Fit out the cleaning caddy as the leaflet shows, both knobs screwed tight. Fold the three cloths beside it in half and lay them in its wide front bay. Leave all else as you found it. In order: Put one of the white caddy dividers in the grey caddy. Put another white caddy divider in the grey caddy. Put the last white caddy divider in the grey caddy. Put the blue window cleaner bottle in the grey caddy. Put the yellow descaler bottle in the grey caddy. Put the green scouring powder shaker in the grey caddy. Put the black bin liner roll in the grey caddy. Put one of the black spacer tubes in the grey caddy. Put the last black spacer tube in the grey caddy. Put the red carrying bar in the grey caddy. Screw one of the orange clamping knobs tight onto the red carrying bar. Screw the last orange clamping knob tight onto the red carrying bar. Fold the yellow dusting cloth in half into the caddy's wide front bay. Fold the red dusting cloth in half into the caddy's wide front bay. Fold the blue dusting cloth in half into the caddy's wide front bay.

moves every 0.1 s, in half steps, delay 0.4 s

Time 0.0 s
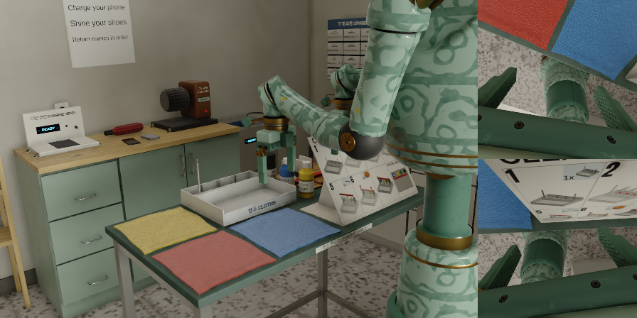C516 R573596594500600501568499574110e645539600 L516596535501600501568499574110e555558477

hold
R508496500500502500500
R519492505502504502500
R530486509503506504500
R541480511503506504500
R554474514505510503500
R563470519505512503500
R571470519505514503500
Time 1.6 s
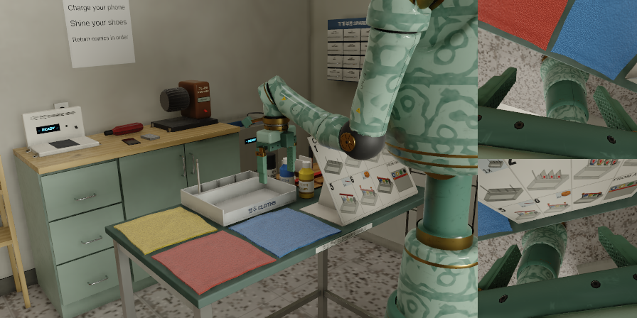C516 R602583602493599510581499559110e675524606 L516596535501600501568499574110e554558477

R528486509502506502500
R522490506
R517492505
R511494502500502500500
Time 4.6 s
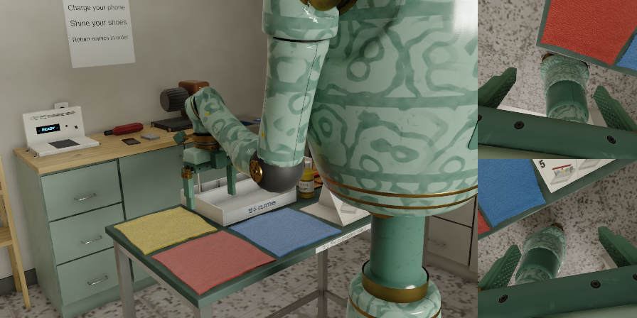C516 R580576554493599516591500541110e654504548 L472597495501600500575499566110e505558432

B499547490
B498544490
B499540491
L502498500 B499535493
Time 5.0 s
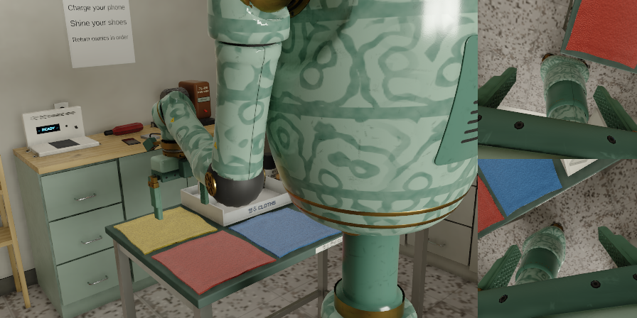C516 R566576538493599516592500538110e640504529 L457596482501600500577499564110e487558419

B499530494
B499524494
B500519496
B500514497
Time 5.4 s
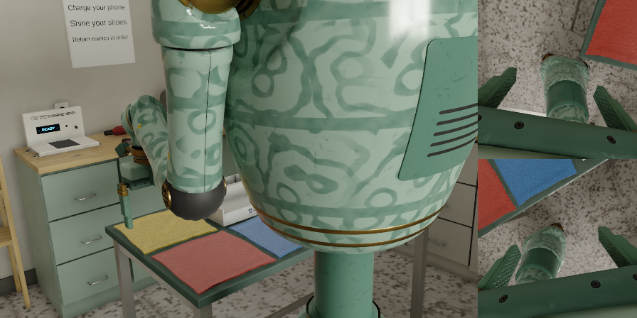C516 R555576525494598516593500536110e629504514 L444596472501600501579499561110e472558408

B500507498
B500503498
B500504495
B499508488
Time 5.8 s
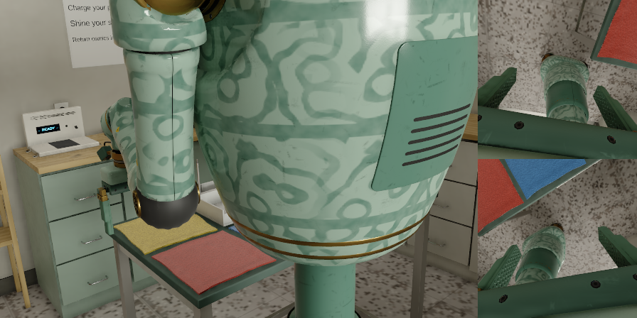C516 R548576518494598516594500534110e622504506 L436596467501600500580499560110e464558402

B500513481
B500518473
B500523467
B501528459
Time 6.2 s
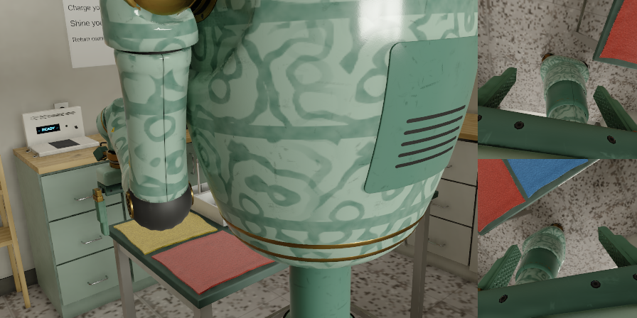C516 R548576516494599516594500533110e621504503 L435596467501600500581499559110e462558401

B501532453
B501537447
B502540442
B502543437
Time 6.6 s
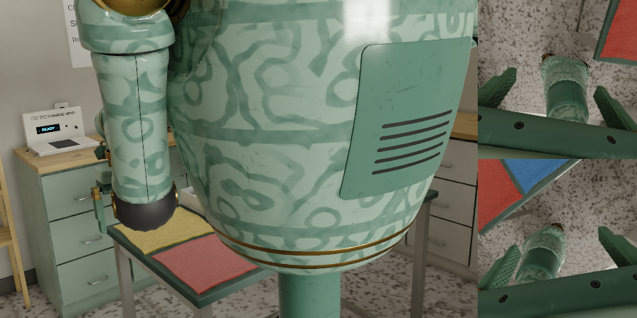C516 R549576510495599517597500526110e621504491 L433596468501600500585499553110e455558402

B502547432
B503551427
B503552424
B503555420
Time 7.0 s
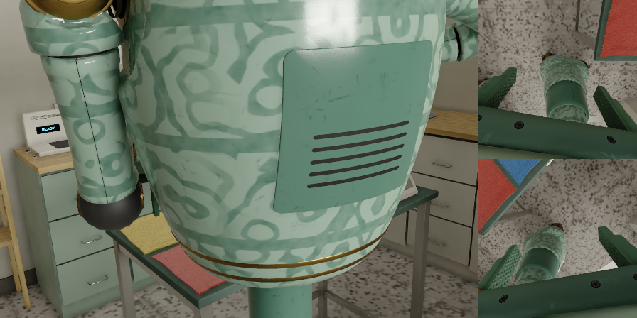C516 R551576496498598517599500511110e620504467 L430596473501600500592499540110e442558404

B503557418
B504559416
B504558415
B504560412
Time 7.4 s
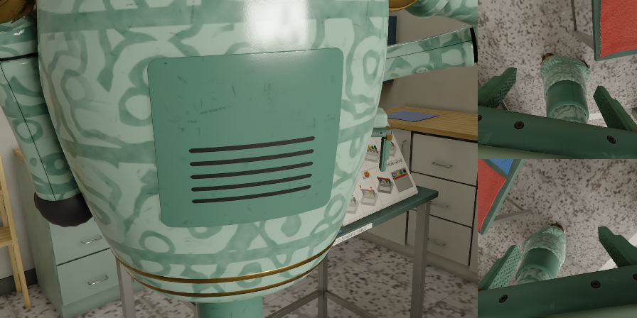C516 R551576477502599517600500490110e611504434 L428596480501600500598499520110e424558410

B504560413
B504560414
B504559414
B503558416
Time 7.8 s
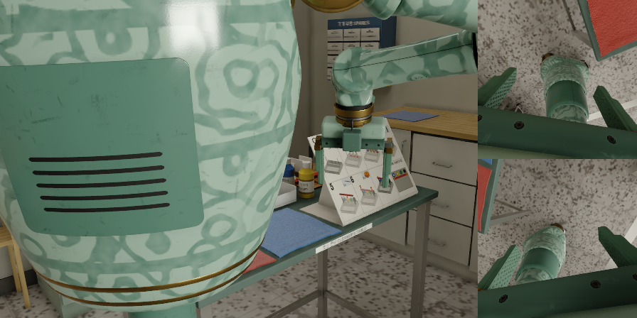C516 R545576456506598516594500466110e593504399 L426596488501600500600499495110e406558421

B503558417
B503555421
B503553423
B503550427
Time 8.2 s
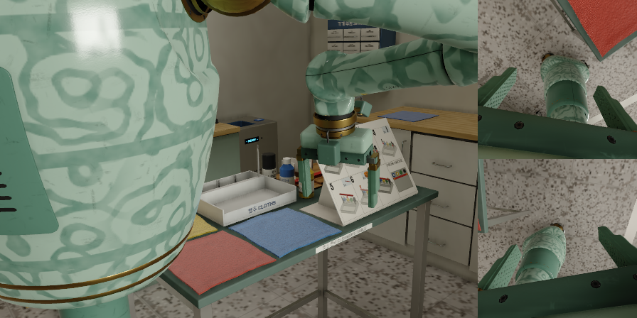C516 R533576436510598514583500444110e566504369 L426596497501600500595499470110e390558438

B503547432
B502545435
B501540442
B501536448
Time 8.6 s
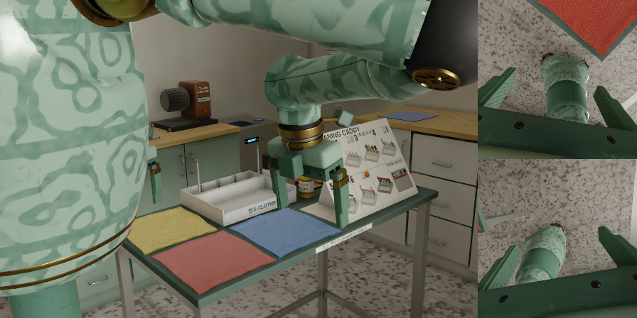C516 R518576420513598512567500426110e534504348 L429596505501600500586499448110e379558456

B501533452
B501528459
B501524465
B500519473
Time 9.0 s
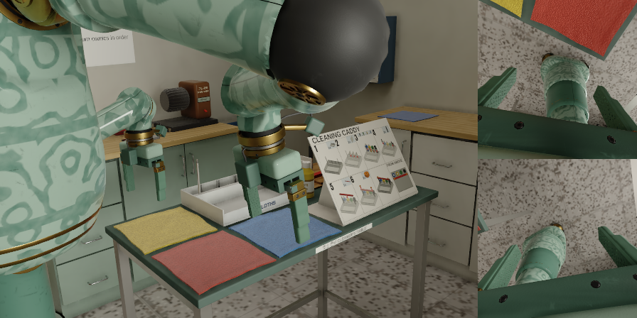C516 R504576411515598509552500414110e506504336 L432596511501600499574499433110e374558472

B500515479
B500510486
hold
hold
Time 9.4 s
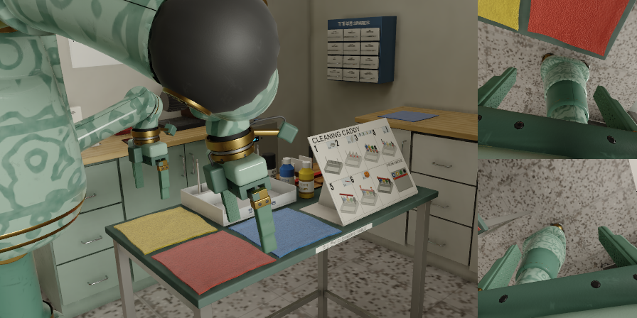C516 R494576406516598507540500409110e487504332 L435596515500600499565499424110e373558483

hold
hold
hold
hold
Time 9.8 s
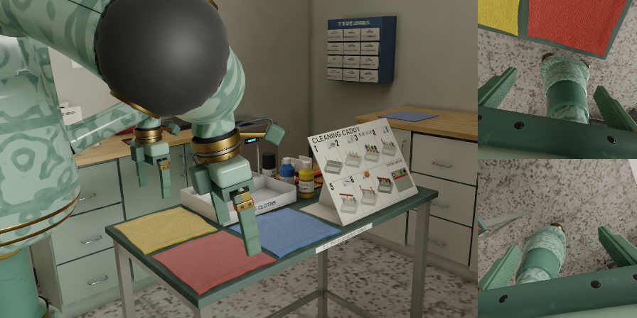C516 R490576405516598506536500407110e480504331 L436596516500600499562499422110e373558487

B500502500
B500507500
B500513499
B501518499
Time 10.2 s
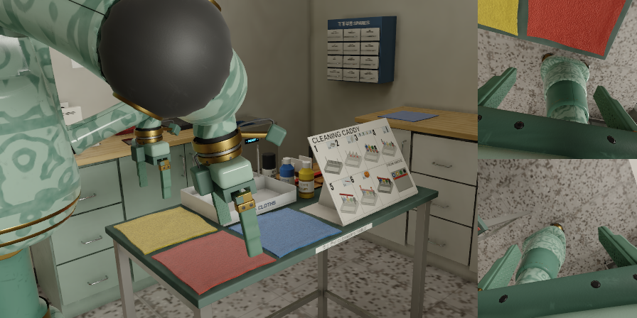C516 R490576405516599506536500407110e480504331 L437596516500600499562499422110e373558487

B501524500
B501530500
B501535499
B501540499
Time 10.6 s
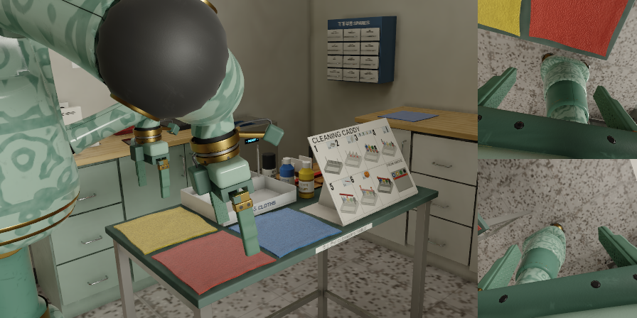C516 R489576407516599506536500407110e478504333 L435596518500600500562499421110e371558489

B501544499
B502548499
B502552499
B502555499
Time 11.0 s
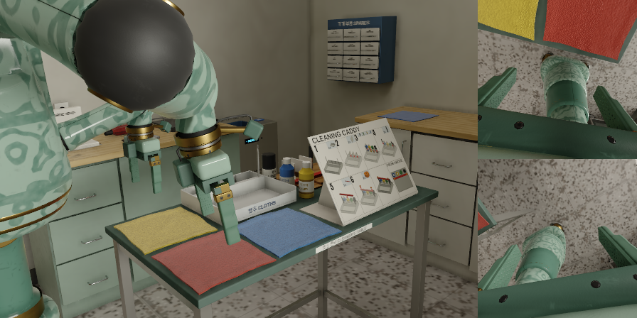C516 R481576416516599506536500407110e471504343 L428596527500600499562499421110e364558499

B501557498
B501560498
B502560499
B502562499
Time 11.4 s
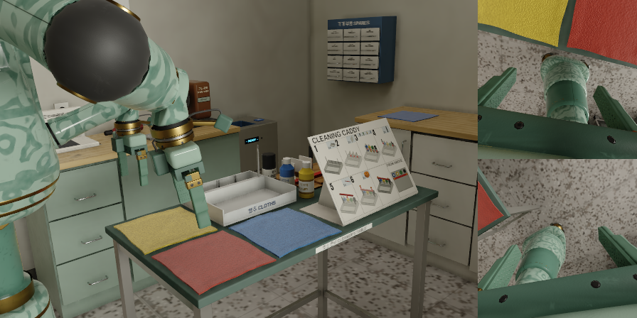C516 R469576432516599506536500407110e458504359 L416596544500600499562499421110e352558515

B502561498
B502561498
B502559499
B502559499
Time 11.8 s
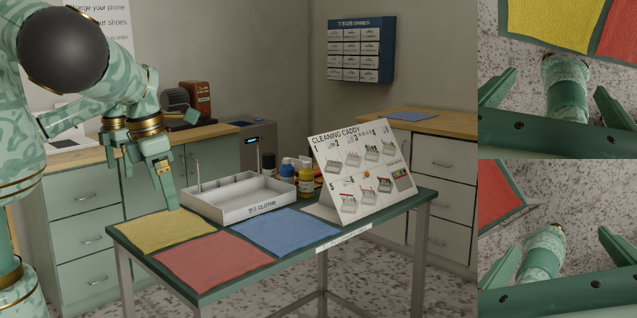C516 R454576452516598506536500407110e443504379 L402596563500600499561499421110e338558535

B502557499
B501553499
B501550499
B501547499
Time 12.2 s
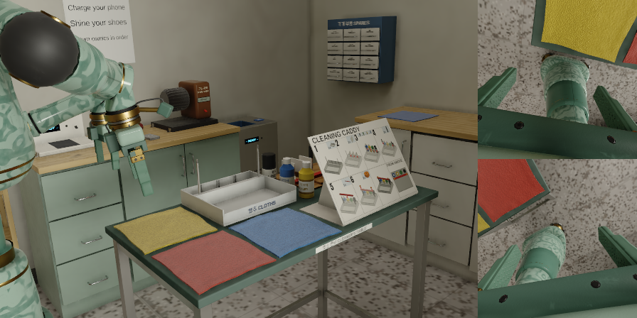C516 R439576473516599506535500406110e428504399 L387596584500600499561499421110e323558556

B501542499
B501537499
B501533499
B501527499
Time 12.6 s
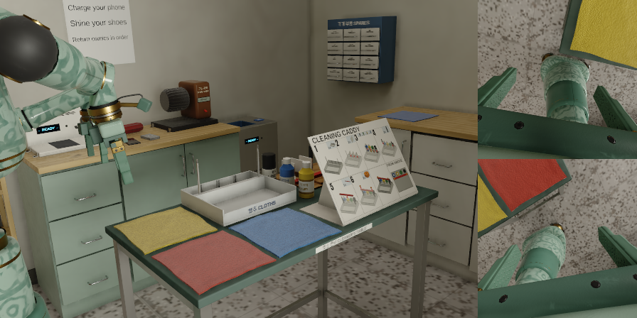C516 R426576491516599506535500406110e414504417 L374596603500600499561499421110e310558575

B501522499
B501516500
B500510500
B500505499
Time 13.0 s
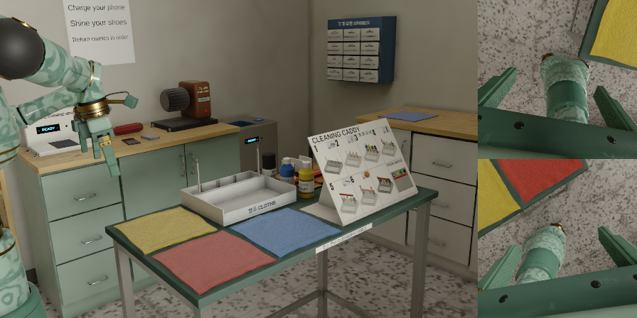C516 R416576504516599506535500406110e405504430 L365596616500600499560499420110e301558588

B500505494
B501512483
B502521470
B503529459
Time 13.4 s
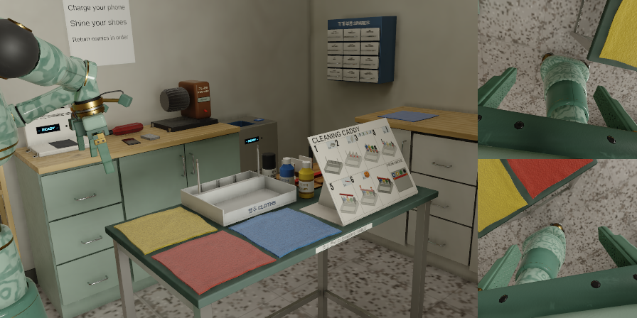C516 R412576510516599506534500406110e400504436 L361596622500600499560499420110e296558594

B504536448
B504543438
B505548431
B506553425
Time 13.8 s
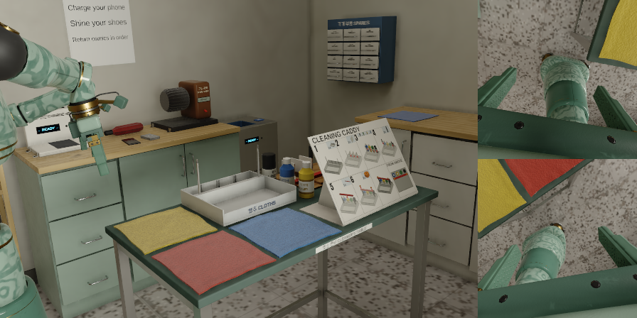C516 R409576508516599505530500405110e393504436 L363596623500600500556500417110e297558599

B507555422
B507557420
B507556421
B507553424
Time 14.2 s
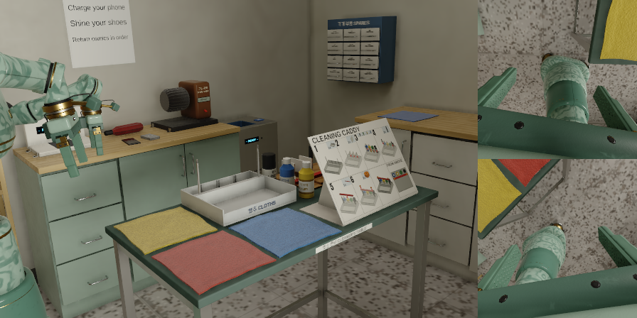C516 R394576507517599502513500401110e366504438 L368596627500600499541499409110e299558615

B506549430
B505545437
B504539445
B503531456
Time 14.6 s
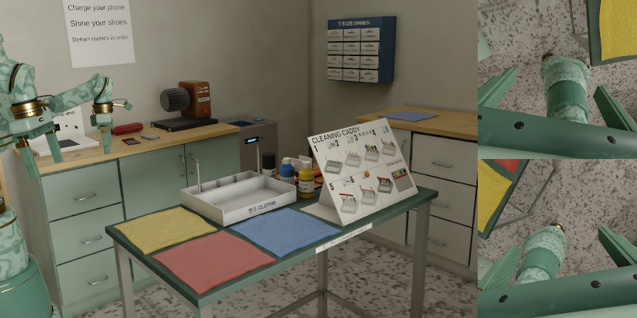C516 R374576509517598498490500401110e331504448 L377596632500600499519499402110e307558635

B502523467
B501515479
hold
hold
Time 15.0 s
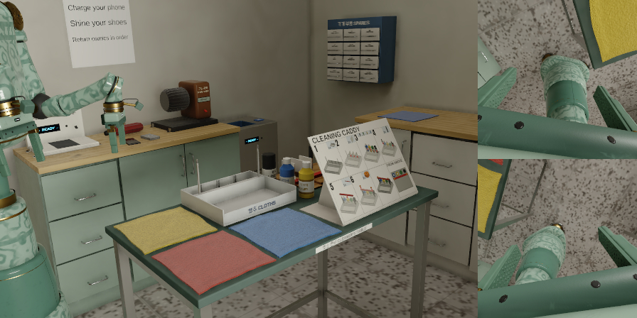C516 R359576514517598495471500404110e305504462 L385596634500600499500499400110e317558650

hold
hold
hold
hold
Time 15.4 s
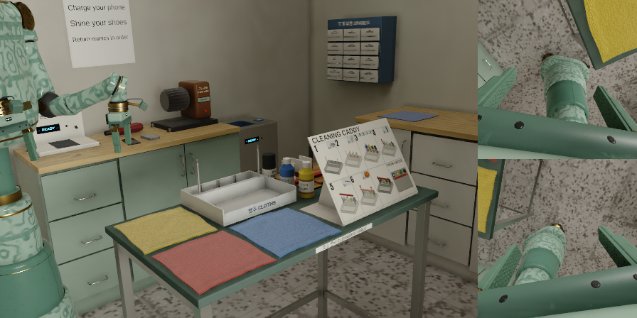C516 R354576516516598494465500406110e296504468 L388596634500600499494499400110e321558655

B500502497
B501507489
B501514479
B502521468
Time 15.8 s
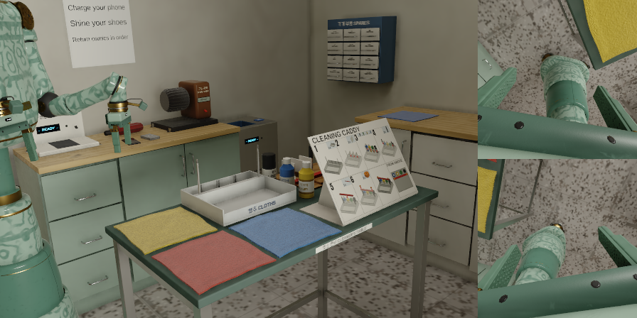C516 R354576516516599494465500406110e297504468 L388596634500600499494499400110e321558655

B503528458
B504535448
B505540439
B507544433
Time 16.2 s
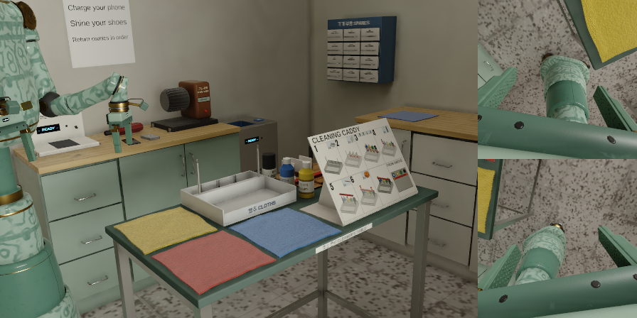C516 R351576516516599494462500408110e293504471 L389596633500600499491499400110e323558657

B507549427
B507552422
B508553419
B509554418
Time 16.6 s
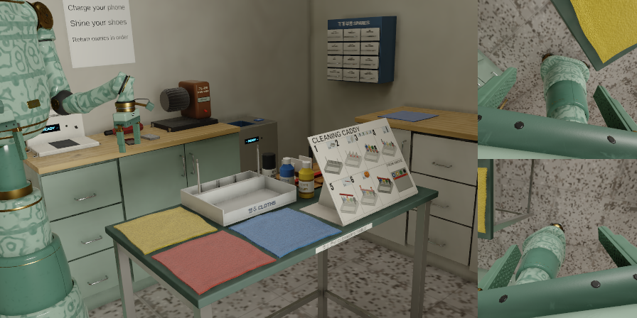C516 R341576522515599491449500414110e276504486 L395596633500600499476499403110e333558666

B508554418
B508553420
B507550424
B507548428
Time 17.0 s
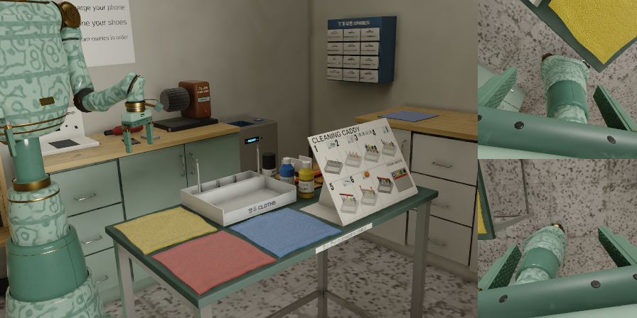C516 R327576534513598488431500427110e256504512 L404596630500600499455499411110e351558675

B506543435
B505538442
B504533451
B503526461
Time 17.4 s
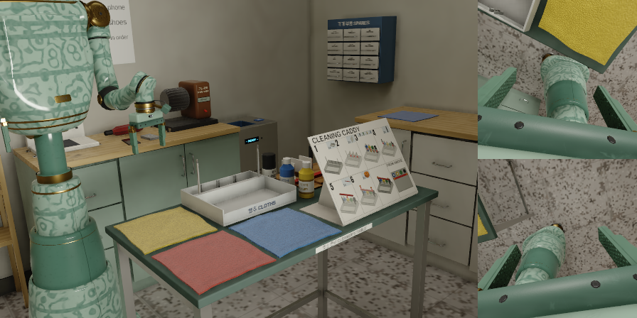C516 R315576549509598486416500446110e241504545 L413596624499600499436499423110e372558681

B502519471
B501512482
hold
B500504498
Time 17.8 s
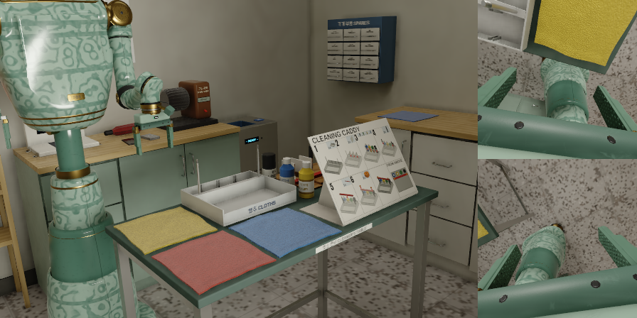C516 R310576562507598484408500461110e235504570 L419596619499600500423499436110e388558682

B500509498
B499515496
B499521494
B499527491
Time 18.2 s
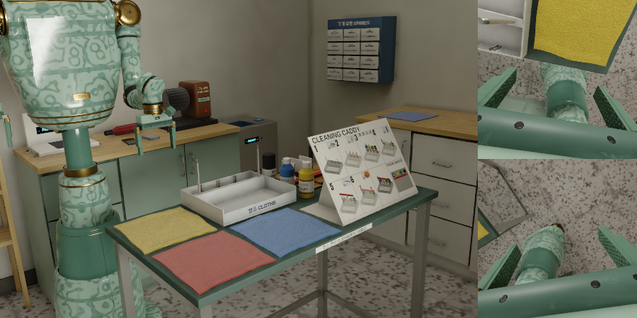C516 R308576567506598484406500466110e234504579 L421596617499600500420499440110e393558681

B499532489
B499537488
B500542487
B499547485
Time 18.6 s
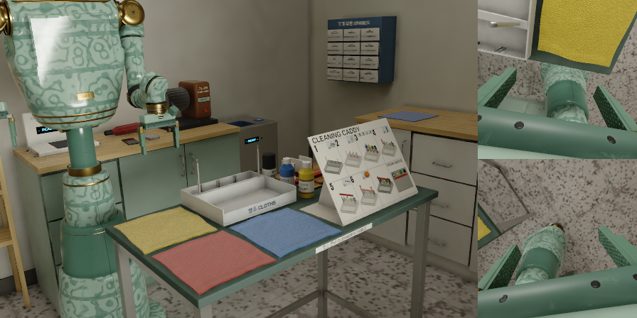C516 R311576570506599484405500467110e238504584 L424596619499600500419499441110e398558684

B499550484
B499552483
B499555482
B499558481
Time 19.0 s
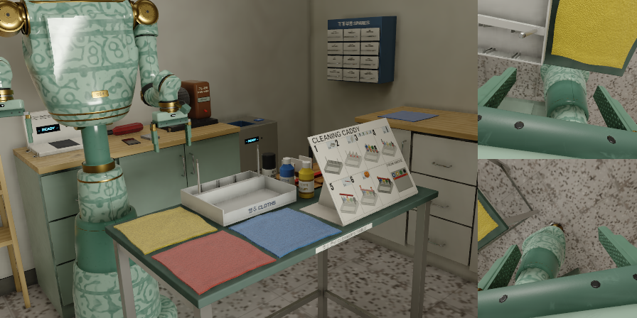C516 R319576580505599484404500471110e247504597 L434596625499600500417499444110e411558691

B499559481
B499558481
B499558481
B499558481
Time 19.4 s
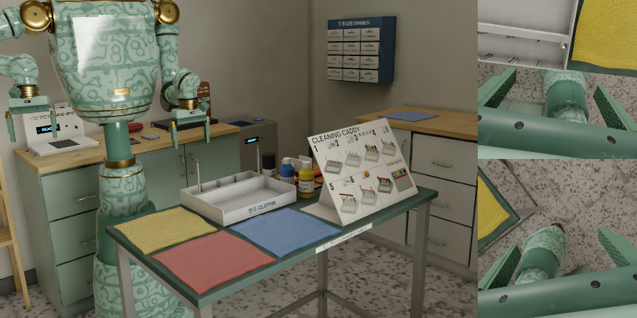C516 R333576595504599483403500476110e261504614 L450596634499600500414499448110e429558701

B499556482
B499554483
B499551484
B499547485
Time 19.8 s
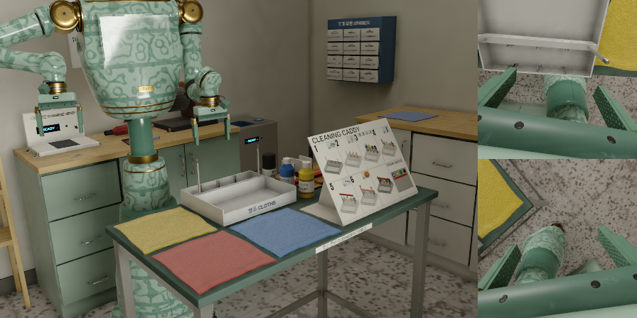C516 R349576610503599483402500481110e278504633 L467596642499600500412499453110e451558710

B500544485
B500539487
B499533489
B499528491
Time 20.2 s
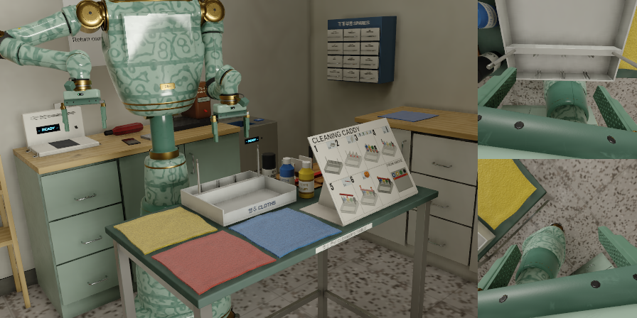C516 R364576623502598483401500486110e294504650 L484596649499600500409499458110e470558718

B499523493
B499517495
B500510497
hold
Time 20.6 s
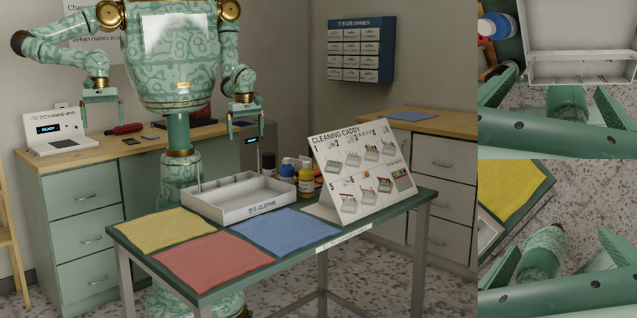C516 R375576632501599483400500490110e307504662 L497596653499600500408499461110e486558723

hold
hold
hold
hold
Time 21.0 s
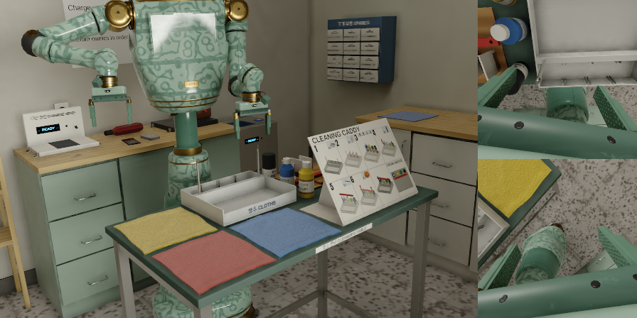C516 R381576636501598483400500492110e313504667 L502596656499600500407499463110e492558725

hold
hold
hold
hold
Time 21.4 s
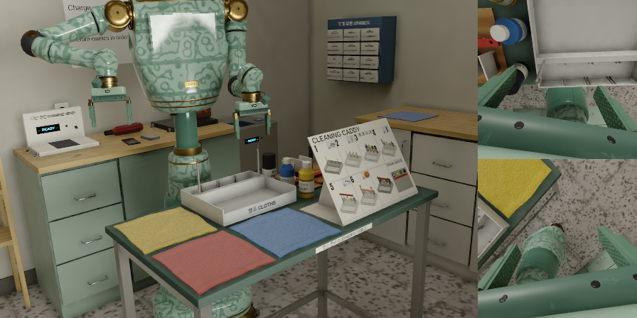C516 R380576636502599483400500492110e313504667 L502596655499600500407499463110e492558725

hold
hold
R500504500 L500498500
R500510500e500510500 Le491510496
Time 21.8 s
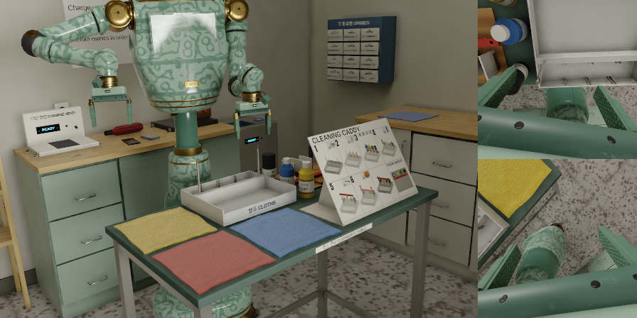C516 R380576636501599483400500492110e313504667 L502596655499600500407499463110e492558725

R500512500e500514500 L500500500
R500506500
hold
R500500502
